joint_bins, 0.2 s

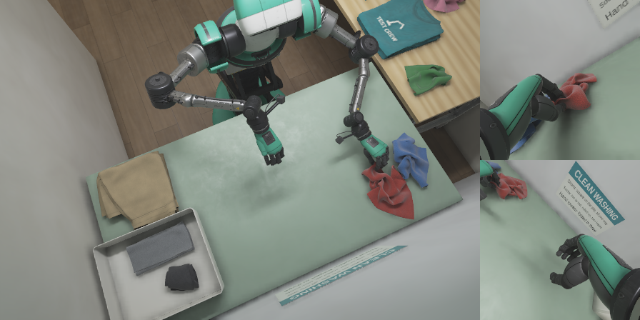R joints 136 54 -100 110 84 -69 48, 573 -148 201, 5 2 -100, 98 20 5, 40, tips 15 19 124, 21 74 125, 4 74 125, -13 75 122, -28 77 109. L joints 80 47 -71 90 2 -56 80, 754 259 38, 57 14 -81, -78 -21 -59, 0, tips 16 -42 122, 22 -57 125, 4 -56 124, -13 -52 122, -28 -53 110. Torso joints 136. Base. Camera 842 -367 1206, -27 9 -96, 38 92 -2

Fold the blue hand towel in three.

128 128 128 128 128 128 128 115 128 127 128 128 130 128 128 130 128 128 130 128 128 129 128 139 131 122 130 146 130 118 0 128 127 127 128 128 128 128 128 128 128 128 128 128 128 128 128 128 128 128
